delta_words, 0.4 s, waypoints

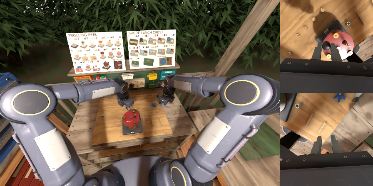R 177 539 417, 0 100 0, 67 0 74, 25. L -87 537 402, 8 99 11, 78 1 -62, 23. Base. Camera 723, 0 70 71, 100 0 0

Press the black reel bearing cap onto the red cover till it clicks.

R right 0 tipaway 0 L right 23 down 22 near 48 cw 3 close 23 B500500500
